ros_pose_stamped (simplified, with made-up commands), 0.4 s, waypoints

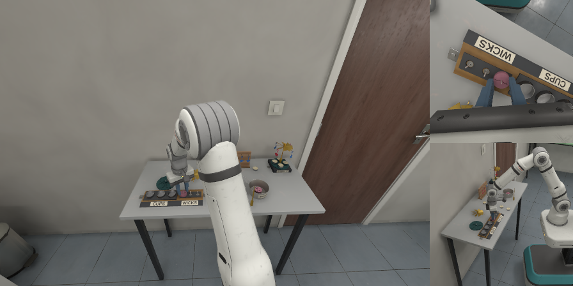R 556 37 37, -1 0 -100, -17 98 0, 27. Camera 6 114 625, 78 -34 -52, -40 -92 0
pose: {position: {x: 0.5563, y: 0.0370, z: 0.0368}, orientation: {x: 0.087, y: -0.996, z: -0.002, w: 0.004}}
gripper: {position: 0.0273}

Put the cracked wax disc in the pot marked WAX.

pose: {position: {x: 0.5555, y: 0.0374, z: 0.0356}, orientation: {x: 0.087, y: -0.996, z: -0.002, w: 0.003}}
gripper: {position: 0.0407}
